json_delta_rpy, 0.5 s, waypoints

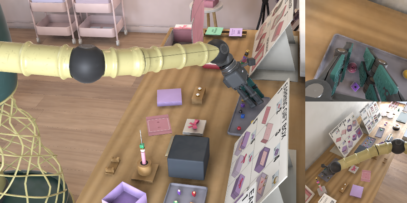R 1089 71 35, 60 -5 -80, -7 -100 0, 25. Camera 1055 -1343 945, -20 82 -54, 98 19 -8

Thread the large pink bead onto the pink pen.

{"arm": {"position": {"x": 0.3, "y": 0.0, "z": -0.5}, "rotation": {"roll": 0.0, "pitch": -0.1, "yaw": 0.1}, "grip": 0.11}}
